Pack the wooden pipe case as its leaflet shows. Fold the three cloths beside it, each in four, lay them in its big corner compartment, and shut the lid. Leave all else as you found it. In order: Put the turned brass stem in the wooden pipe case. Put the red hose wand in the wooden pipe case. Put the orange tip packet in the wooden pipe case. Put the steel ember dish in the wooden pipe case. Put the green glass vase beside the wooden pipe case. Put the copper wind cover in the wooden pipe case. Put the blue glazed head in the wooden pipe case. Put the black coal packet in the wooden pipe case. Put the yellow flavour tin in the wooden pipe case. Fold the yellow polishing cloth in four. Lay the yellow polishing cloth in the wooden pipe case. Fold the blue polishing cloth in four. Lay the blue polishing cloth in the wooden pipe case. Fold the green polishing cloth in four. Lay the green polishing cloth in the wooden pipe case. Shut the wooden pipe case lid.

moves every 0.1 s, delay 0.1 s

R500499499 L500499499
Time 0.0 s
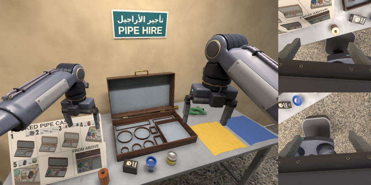C527 R550571330500600500600500491110e570545261 L438593349500600500600500491110e425547272 E506527

E510508
E536528
E568553
E594572
E600577
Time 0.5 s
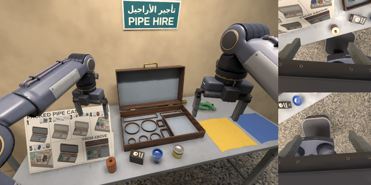C532 R561568324500600500598500480110e574543254 L452591355500600500598500480110e431545280 E512531

E582564
hold
hold
hold
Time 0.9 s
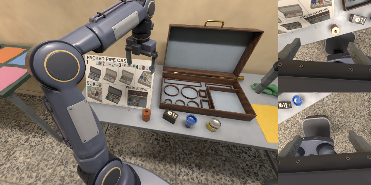C548 R593561297500600500584500446110e579536227 L503584365500600500584500446110e456538304 E533548

hold
hold
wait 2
E496499
E478497
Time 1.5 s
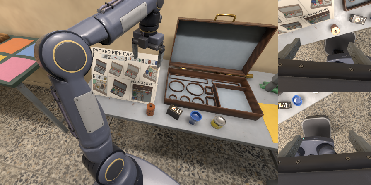C549 R594561295500600500583500445110e579535226 L505584365500600500583500445110e457537305 E534549

E449493
E414489
E383485
E360482
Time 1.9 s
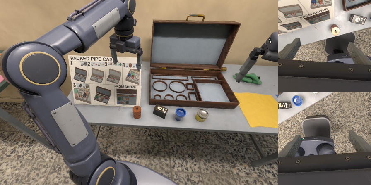C547 R577562314500600500593500464110e577536243 L475585363500600500593500464110e441538293 E522547

E350480
E353481
E367483
E393486
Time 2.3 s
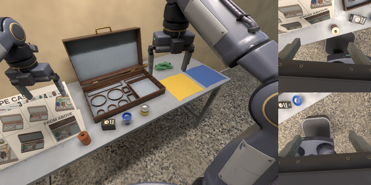C543 R513564343500600500597500524110e554538285 L401586325500600500597500524110e413540248 E487542

R501500499 E427490
hold
hold
hold
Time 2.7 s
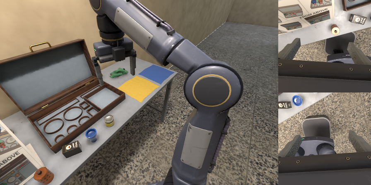C540 R476565341500600500585500553110e533539299 L375587289500600500585500553110e410541220 E469540

hold
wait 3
E511510
E536532
E568562
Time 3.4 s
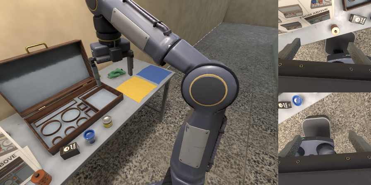C541 R476565341500600500585500553110e533539299 L375587289500600500585500553110e410541220 E469540

E594586
E605596
E594586
E564558
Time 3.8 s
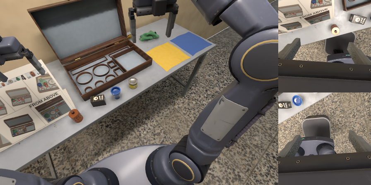C560 R520557346500600500598500518110e557531285 L407580334500600500598500518110e415533257 E490560

hold
hold
hold
hold
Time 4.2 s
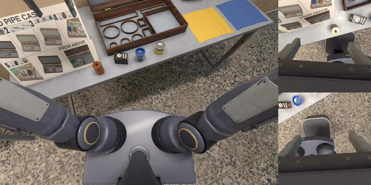C569 R539554343500600500600500502110e566529278 L425577351500600500600500502110e420530273 E500568

hold
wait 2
R500496499 L500497499
R500491499e500492500 L500491499e500492500
R500484499e500483500 L501484499e500483500
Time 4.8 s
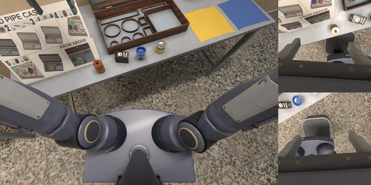C569 R539553343500600500600500501110e565528278 L426576351500600500600500501110e420530274 E500569

R500478498e501477499 L501478499e500477500
R500474498e499478501 L501474498e500477501
R501473499e497478501 L500472499e500478501
R500474499e495477500 L500474499e501478501
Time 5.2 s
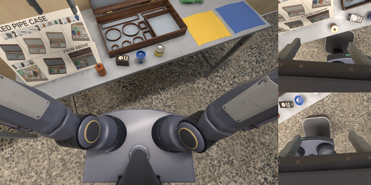C569 R539553343500600500600500501110e565528278 L426575351500600500600500501110e420530274 E500569

R500477499e498478500 L500477499e500478501
R500478499e500478501 L500477499e500478501
R501478499e501478501 L500477499e500478501
R501477499e501478500 L501478499e500478500
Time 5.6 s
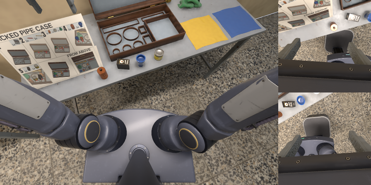C569 R539553343500600500600500501110e565529278 L426575351500600500600500501110e420532274 E500569

R500477498e499478499 L501477498e500478500
R500478498e500478500 L500477499e500478500
R500478499e501478501 L500477499e500478501
R501478499e501478501 L500478499e500478501
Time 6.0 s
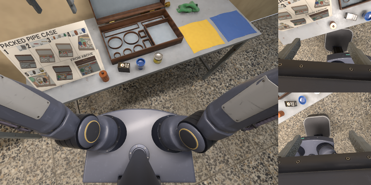C569 R539553343500600500600500501110e565528278 L426575351500600500600500501110e420530274 E500569

R500476499e498478500 L500477499e500478500
R500479498e502479501 L500479498e500478500
R500484499e504479500 L500484498e500478499
R501491499e503486499 L501490499e500485500
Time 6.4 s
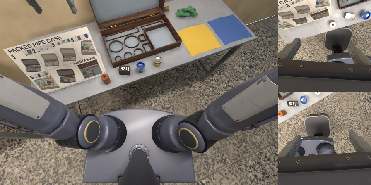C569 R539553343500600500600500501110e565529278 L426576351500600500600500501110e420531274 E500569

hold
hold
hold
hold
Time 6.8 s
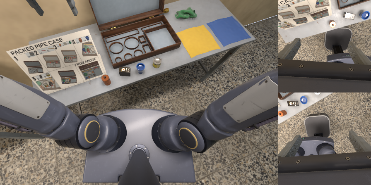C569 R539554343500600500600500501110e566528277 L426577351500600500600500501110e420530274 E500569

hold
B502497501
B506492504
B512485508
B517478512
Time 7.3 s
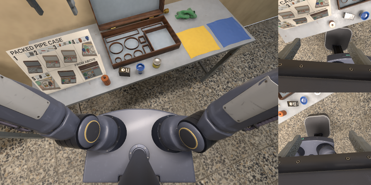C569 R539554343500600500600500501110e566528278 L426577351500600500600500501110e421530275 E500569

B522471515
R502499499 B526465518
L502499499 B530460520
B534457522
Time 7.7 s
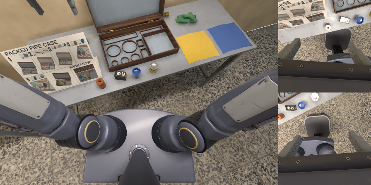C569 R539554343500600500600500501110e566528278 L426577351500600500600500501110e421530274 E500569

B537453525
B540449527
B544444529
B545443529
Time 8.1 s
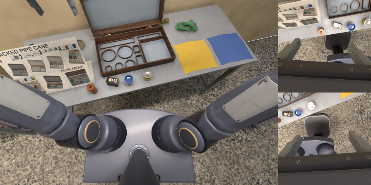C569 R539554343500600500600500501110e564528275 L426577351500600500600500501110e418530273 E500569

B545442530
B546441531
B546441530
B546442530
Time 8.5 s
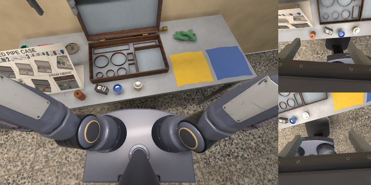C569 R539554343500600500600500501110e563528275 L426577351500600500600500501110e418530272 E500569

B545443530
B543446529
B539449526
B536453524
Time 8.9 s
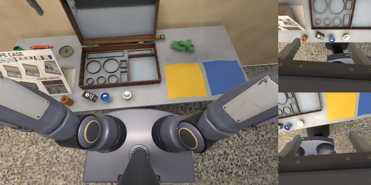C569 R539554343500600500600500501110e565528277 L426577351500600500600500501110e420530273 E500569

B532458521
B528464519
B524469516
B520474514
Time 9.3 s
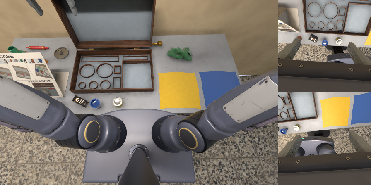C569 R539554343500600500600500501110e564528275 L426577351500600500600500501110e418530273 E500569

B515480510
B510487507
B505494503
hold
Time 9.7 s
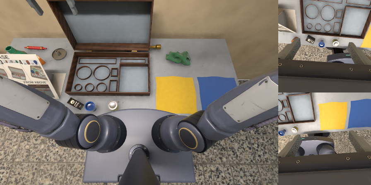C569 R539554343500600500600500501110e565528276 L426577351500600500600500501110e419530273 E500569

hold
hold
hold
hold
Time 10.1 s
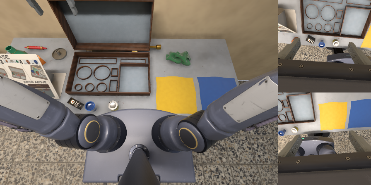C569 R539554343500600500600500501110e566528277 L426577351500600500600500501110e420530274 E500569

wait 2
E500495
E500476
E500450
E500432
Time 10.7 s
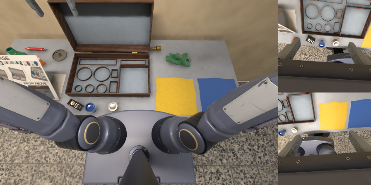C568 R539555343500600500600500501110e566529277 L426577351500600500600500501110e420531273 E500567

E500436
E500458
hold
hold
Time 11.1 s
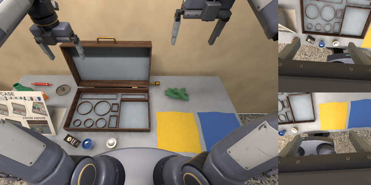C553 R539559339500600500600500501110e566534273 L426582346500600500600500501110e420536269 E500553

hold
hold
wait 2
R501505503500497500500
R502512508501494500496
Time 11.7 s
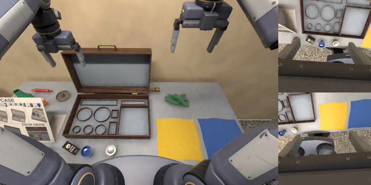C552 R539561339500600500600500503110e566534273 L426583346500600500600500501110e420536269 E500552

R503520514501490499500
R503525517501487499493
R504530521502484499500
R504533524502482499500
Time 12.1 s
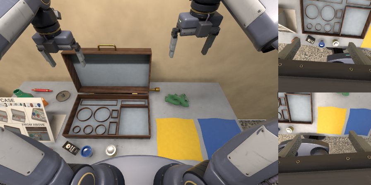C552 R540571346501600501598499520103e566535275 L426583346500600500600500501110e420536269 E500552

R504534524502482499496
R504535525502482499493
R504534524503482499500
R504535525503482498497
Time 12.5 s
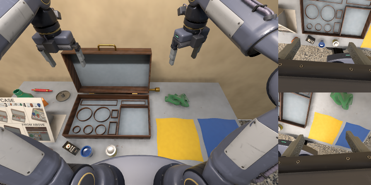C552 R541584355502600504591497542096e566537279 L426583346500600500600500501110e420536268 E500552

R505534525502482498500
R505535525502482499496
R504534525502482499500
R504535525502482499497
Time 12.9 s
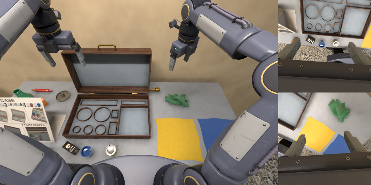C552 R543598366502600507577494564089e566540286 L426583346500600500600500501110e420536268 E500552

R504534524502482499500
R504534524502482499497
R504534525503482499500
R504535525503482499496
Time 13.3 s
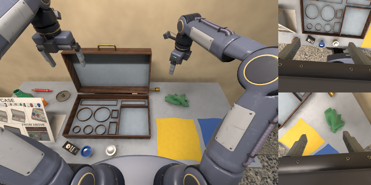C552 R544613377502600510558491581083e566545295 L426583346500600500600500501110e420536268 E500552

R502538525502482498500
R501541525502482498497
R499544525502483499500
R498545523502485499500
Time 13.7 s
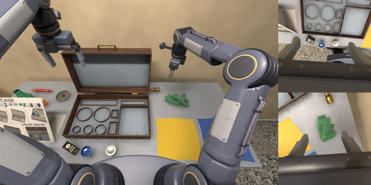C552 R545630388501599513534488593076e567553305 L426583346500600500600500501110e420536268 E500552

R497547521501487499500
R495548519501488499495
R493548517501490499500
R492546516501491499500
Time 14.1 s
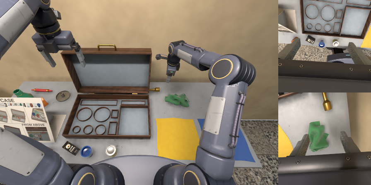C552 R543649397500599513516487598071e565564316 L426583346500600500600500501110e420536268 E500552

R492544514501492499500
R493538512500493499500
R495531510500494499500
R496526508501495499497
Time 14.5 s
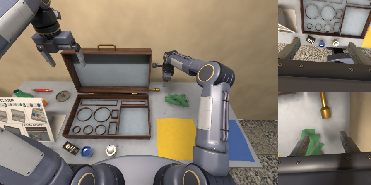C552 R540667403500599513505487599071e562577325 L426583346500600500600500501110e420536268 E500552

R497518506501497499500
R498513503
R499506501500499500500
R500502500
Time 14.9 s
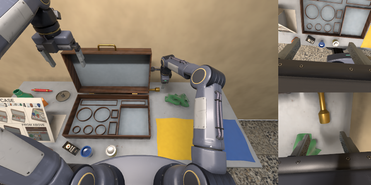C552 R539675405500599514501486599068e560584328 L426583345500600500600500501110e420536268 E500552

hold
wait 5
R500498498
hold
hold
